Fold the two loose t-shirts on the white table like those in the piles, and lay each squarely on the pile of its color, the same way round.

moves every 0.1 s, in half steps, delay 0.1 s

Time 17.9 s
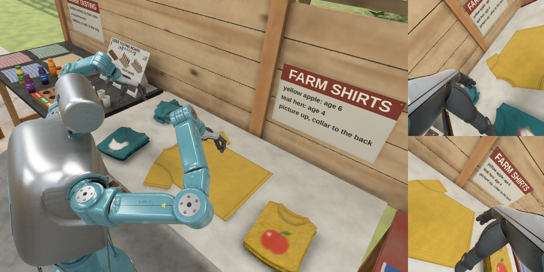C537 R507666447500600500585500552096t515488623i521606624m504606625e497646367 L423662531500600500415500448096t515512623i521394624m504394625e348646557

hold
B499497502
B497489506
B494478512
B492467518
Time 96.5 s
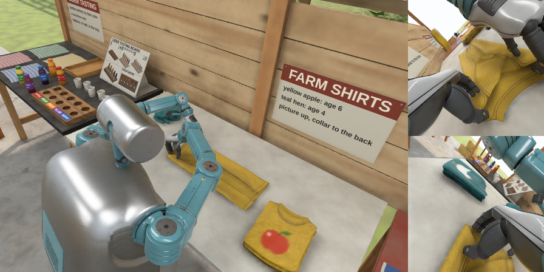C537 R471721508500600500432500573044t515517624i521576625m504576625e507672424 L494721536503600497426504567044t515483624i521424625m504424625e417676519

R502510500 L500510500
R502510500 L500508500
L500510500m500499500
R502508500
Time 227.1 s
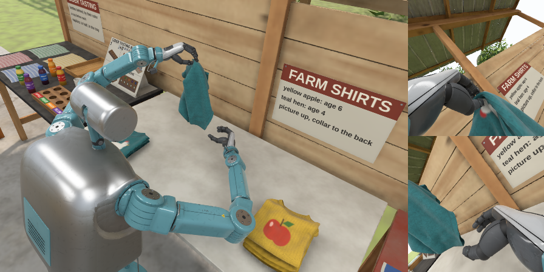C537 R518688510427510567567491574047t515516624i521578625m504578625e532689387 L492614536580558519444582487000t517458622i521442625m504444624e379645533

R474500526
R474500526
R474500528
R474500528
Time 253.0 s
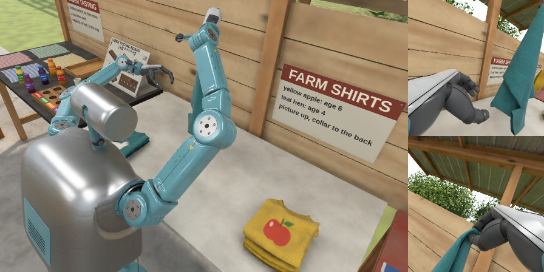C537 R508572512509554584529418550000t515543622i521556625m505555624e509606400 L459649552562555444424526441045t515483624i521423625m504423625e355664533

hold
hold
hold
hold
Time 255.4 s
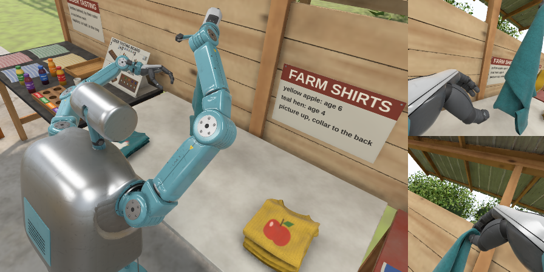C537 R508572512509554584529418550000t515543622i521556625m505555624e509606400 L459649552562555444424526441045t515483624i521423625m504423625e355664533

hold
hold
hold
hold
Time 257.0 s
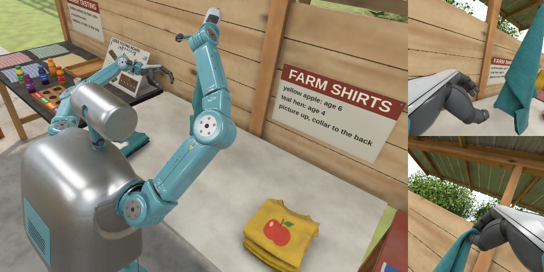C537 R508572512509554584529418550000t515543622i521556625m505555624e509606400 L459649552562555444424526441045t515483624i521423625m504423625e355664533

R500500498
R500502496500490500500 L502502498496502500500
R499504492502480500500 L502504496494504498500
R501506488504474502500 L504506494492504499500
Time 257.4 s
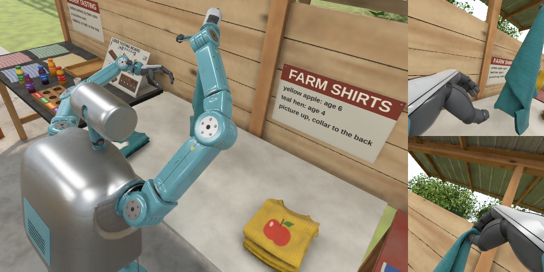C537 R508572511505554584526418551000t515543622i521556625m505555624e510607400 L459650552562554443423525441045t515483624i521423625m504423625e355664533

R497506486504472502500 L505506492492504499500
R495506484502474502500 L505506490492504499500
R495506484502474502500 L505508492492504499500
R495508482502474502500 L505510490492504499500
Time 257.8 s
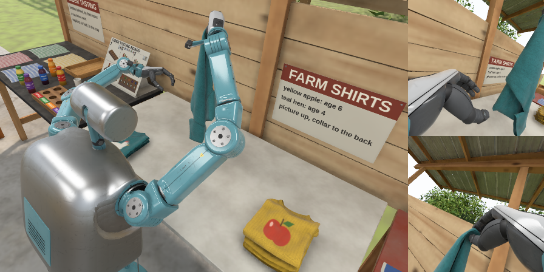C537 R507573508488552585517417553000t515543622i521556625m505555624e517613399 L460651550561550438422523442045t515483624i521423625m504423625e356665533

R497508480502474502500 L505510490492504499500
R495508480502472502500 L505510488492506499500
R493508480502472504500 L505510486494506498500
R493510478502474504500 L507510487494504498500
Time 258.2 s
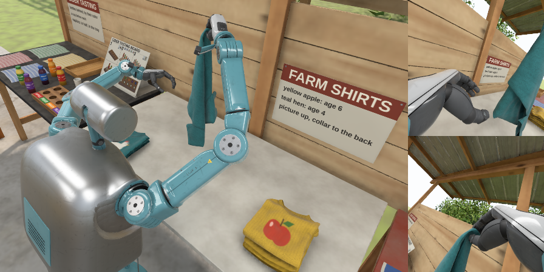C537 R505575504471550582508416554000t515543622i521556625m505555624e522621401 L461653547559545433420520443045t515483624i521423625m504423625e357667533

R492510476502474502500 L507510485492504499500e500502500
R490510477504474502500 L507512485492504499500
R491510479504474502500 L507512485492504499500
R491510479502474502500 L507512485492504499500
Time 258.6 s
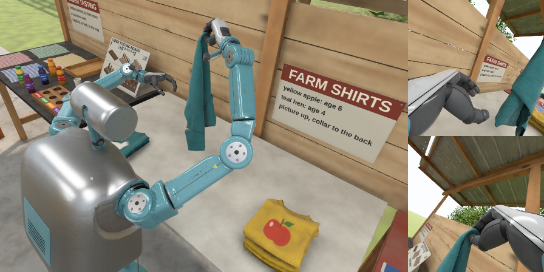C537 R503576500457548577500415553000t515543622i521556625m505555624e525628403 L463655544558542430419518444045t515483624i521423625m504423625e357668533

R490510477502472502500e505522514 L507510485492504499500m500501500
R490510477502472502500e503518514 L507512485492504499500
R493512478502474502500e503518516 L507512485492504499500
R493510478502474502500e501516514 L507512485492504499500
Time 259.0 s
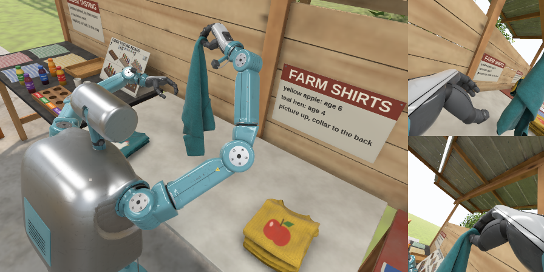C537 R500578494443546568491414551000t515543622i521556625m505555624e527633405 L464657541556537426418516446045t515483624i521423625m504423625e358671533

R488508477502474502500 L507510485494504498500
R491510479502474502500 L507512485494504498500
R493512482502474502500 L507512487492504499500
R491510483502472502500 L507512487492504499500
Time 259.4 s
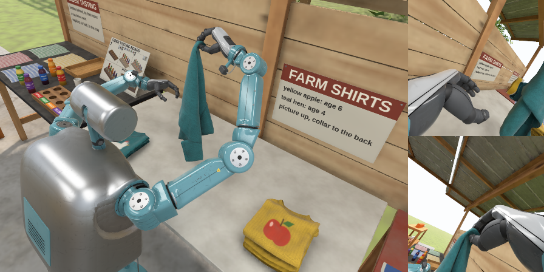C537 R498581489429544555482413546000t515543622i521556625m505555624e527636408 L466659538554532422416514448045t515483624i521423625m504424625e358672533

R491508483502472502500e486514533 L505510488492506499500
R493506484502474502500e483512539 L505508488492506499500
R493508486502474502500e481508539 L505508490492504499500t500499500
R493506486502474500500 L505508490492504499500
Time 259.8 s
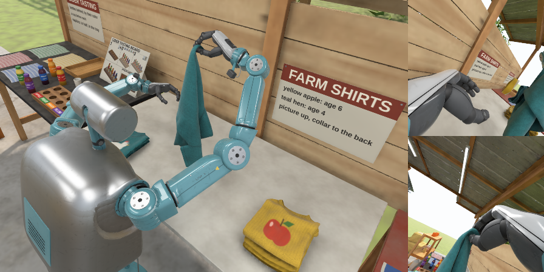C537 R496582485420542543476412541000t515543622i521556625m505555624e525639415 L467661535551527419414512450045t515483624i521423625m504424625e360675532

R493506486502474500500 L505506490492504499500
R495506490502474502500 L505508492492504499500
R496506494502474502500 L504506496494504498500
R496502496502474502500 L502506496494504498500
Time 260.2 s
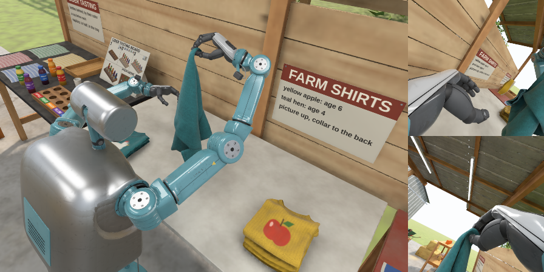C537 R495584482412540526469411533000t515543622i521556625m505555624e520637421 L468663533549521415413510452044t515483624i521423625m504424625e361677532

R496502496502476502500 L502504496492504499500
R496502498502484500500
hold
hold
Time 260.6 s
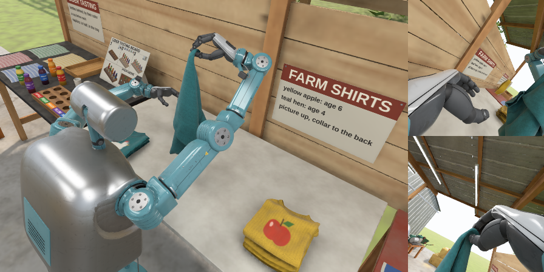C537 R494584481409539514465410527000t515543622i521556625m505555624e512630426 L468663532547517414412508453044t515483624i521423625m504424625e362679532

hold
hold
hold
hold
hold
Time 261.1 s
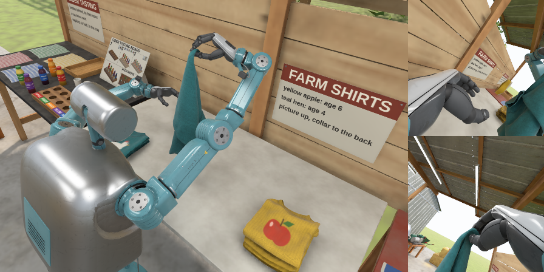C537 R494584481409539514465410527000t515543622i521556625m505555624e511629426 L468663532547517414412509453044t515483624i521423625m504424625e362679532

hold
hold
hold
hold
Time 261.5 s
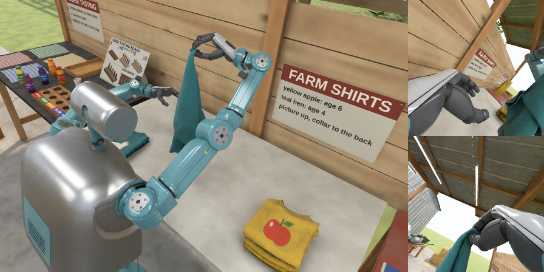C537 R494584481409539514465410527000t515543622i521556625m505555624e511629426 L468663532547517414412509453044t515483624i521423625m504424625e362679532

hold
hold
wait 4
L507500489498500500500t500499500m500501500
L514500477496498498500
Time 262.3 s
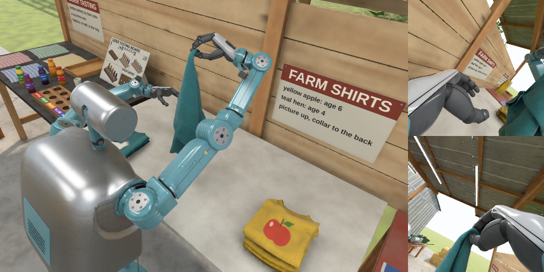C537 R494584481409539514465410527000t515543622i521556625m505555624e511629426 L468663532547517414412509453044t515483624i521423625m504424625e362678532

L522500466496496496500t500496500i500503500m500502500
L525500460496496496500t500499500i500502500m500501500
L529500456496498498500
L533500452496498498500
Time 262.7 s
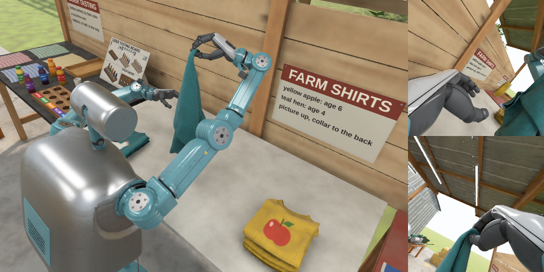C537 R494584481409539514465410527000t515543622i521556625m505555624e511629426 L473663526549514414413509451040t515480624i521425625m504425625e363680532

L537500449496498496500e514496503
L537500447496496496500e516494503
L535500448496496498500i500501500m500501500
L535498448496498498500i500499500
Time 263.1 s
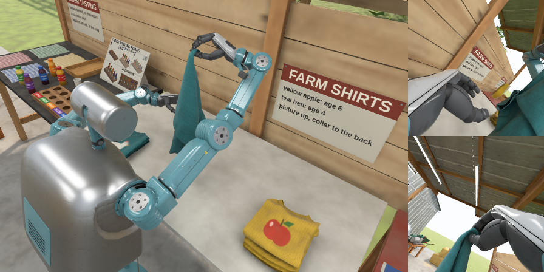C537 R494584481409539514465410527000t515543622i521556625m505555624e511629426 L479663517551511414414509450041t515481624i521425625m504425625e366680532

L535500450494498496500t500496500i500502500m500502500
L533500454494496496500t500499500i500501500m500501500
L529500458496496498500t500495500i500503500m500502500
L526500462496498498500t500501500i500501500m501500500
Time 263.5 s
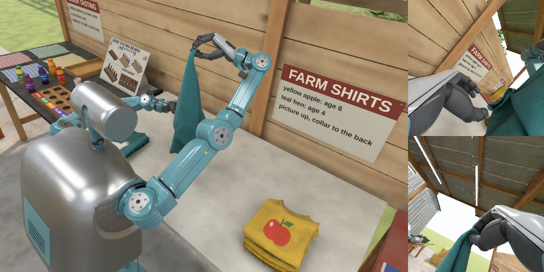C537 R494584481409539514465410527000t515543622i521556625m505555624e511629426 L487663505553506415415509447037t515479624i521426625m504427625e371679533

L522500468498498498500t500501500m500499500
L520500473m500499500
L520500475
L520502475
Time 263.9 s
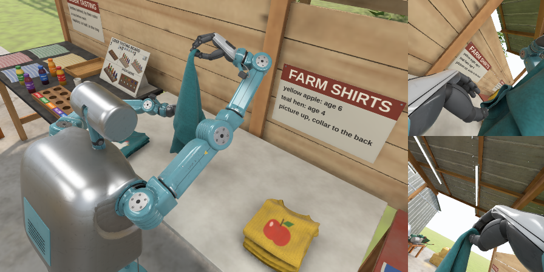C537 R494584481409539514465410527000t515543622i521556625m505555624e511629426 L492662499554504416416509446037t515479624i521428625m504427625e376676533

L520500475
L518500475t500499500m500501500
L518500477
L517500479
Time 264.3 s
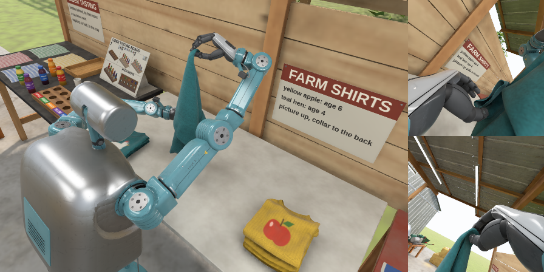C537 R494584481409539514465410527000t515543622i521556625m505555624e511629426 L496662493554504416416509446038t515480624i521427625m504427625e380671534

L513500483
L509500487
L507500489
L506500494
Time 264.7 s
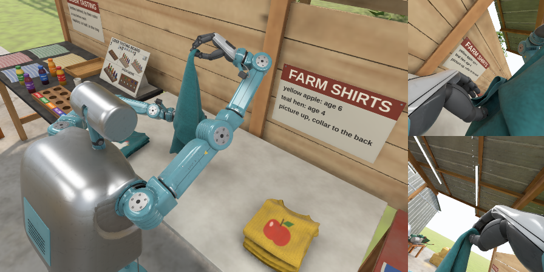C537 R494584481409539514465410527000t515543622i521556625m505555624e511629426 L500662489554504416416509446036t515479624i521427625m504427625e384667534

hold
L500500500
Lt500497500i500502500m500503500
Li500501500m500501500
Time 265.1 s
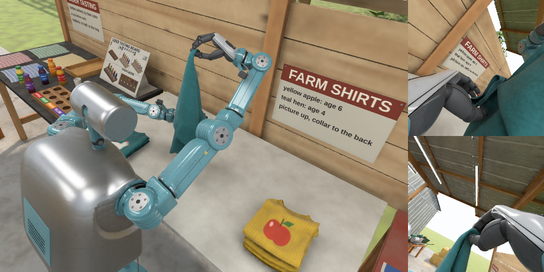C537 R494584481409539514465410527000t515543622i521556625m505555624e511629426 L500663488554504416416509446036t515479624i521427625m504427625e385666534

Lt500490498i500506499m500503499
Lt500499500i500501500m500501500
Lt500494499i500504500m500503500
L500500498t500502501i500500501m500501501
Lt500499500m500501500
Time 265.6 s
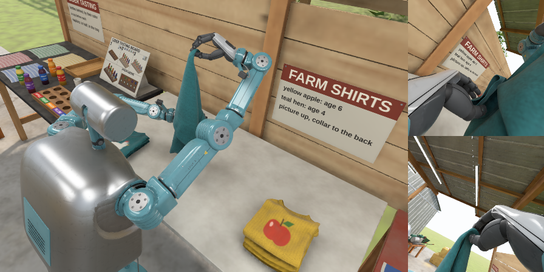C537 R494584481409539514465410527000t515543622i521556625m505555624e511629426 L500662488554504416416509446027t515473624i521431625m504431625e385666534

Lt500492498i500506499m500504499
Lt501483495i499512497m500507498
Lt500501501i500502500m500502500
Lt500505502i500498501
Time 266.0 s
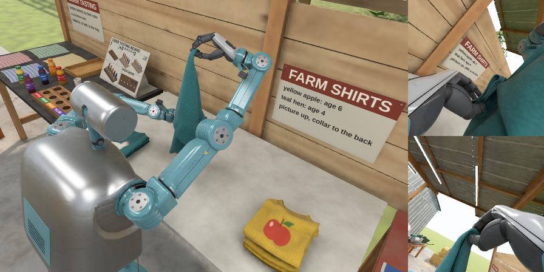C537 R494584481409539514465410527000t515543622i521556625m505555624e511629426 L500663488554504416416509446013t516465622i521438624m504435624e385665534

Lt500499500i500502500m500501500
Lt501486495i500510497m500506498
Lt502482494i500512496m500507498
hold
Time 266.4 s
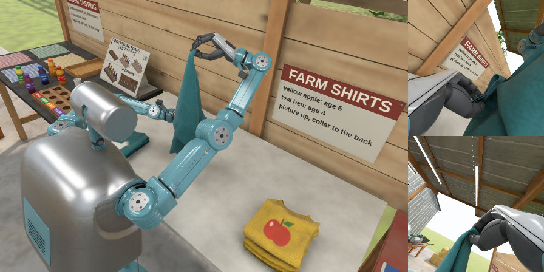C537 R494584481409539514465410527000t515543622i521556625m505555624e511629426 L500663488554504416416509446012t516465623i521439624m504436625e385665534

Li499507498m500503499
Lt501491497m500502500
Li499508498m500502500
Lt501490496i500509497m500502500
Lt501489496i500510497m500503500
hold
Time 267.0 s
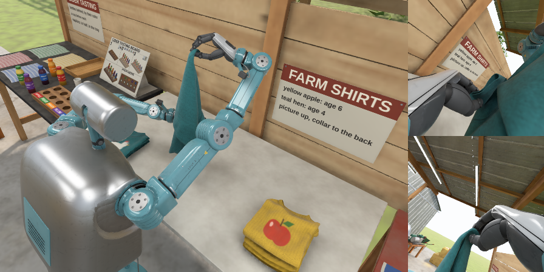C537 R494584481409539514465410527000t515543622i521556625m505555624e511629426 L500663488554504416416509446000t516457621i521443624m504444623e385665534

hold
Lt501488495i499511496m500502499
Lt501487495i499512496
Lm500502499
hold
Li500512495m500503499
hold
hold
hold
hold
Li499512495
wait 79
R504500496500502500500 L497496508506500502500
R508502493500506498500 L491492517512498503500
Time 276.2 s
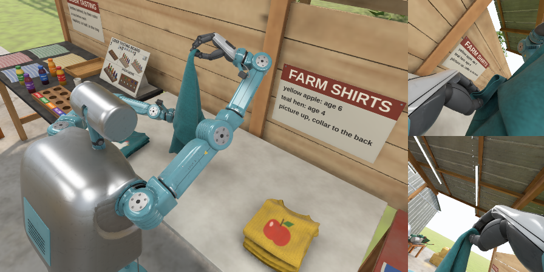C537 R494584481409539514465410527000t515543622i521556625m505555624e511629426 L500663488554504416416509446000t516457622i521444625m504447623e385665534

R511502491500506498500 L490488523514498503500
R509502491500506498500 L488488527514498503500
R511502491500506498500 L484486533514498503500
R513504489500506498500 L484484535514498503500
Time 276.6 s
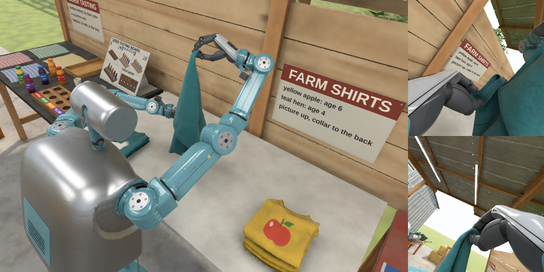C537 R495585479410541517465411528000t515543622i521556625m505555624e515632424 L499661491555512417417512446000t516457622i521444625m504447623e382661534

R515504487500508498500 L482484535514498503500
R515504487500508498500 L482482535516498503500
R517504485502506498500 L482480535516498503500e478482501
R517504485502506498500 L482480531514498503500e478478499
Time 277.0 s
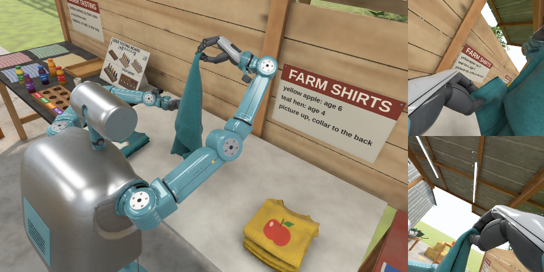C537 R499586477412542522465411530000t515543622i521556625m505555624e519635421 L495658500556523420417516446000t516457622i521444625m504447623e376659535

R519506487500506498500 L482478529514498503500
R517504485500506498500 L482476523516498503500
R521506483500508496500 L479474519516496501500
R523508482500508496500 L479470517518496499500
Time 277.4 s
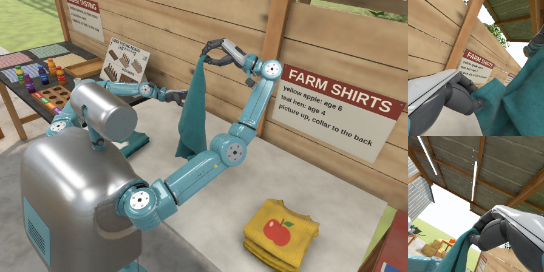C537 R502587474414543527465412531000t515543622i521556625m505555624e522638418 L491653506557533424418520447000t516457622i521444625m504447623e372654534

R527510480498510496500 L479464515520496499500
R529510480498510494500 L479460515520494499500
R531510478498508494500 L479454515520494499500
R530512476500508494500 L479450515520494501500
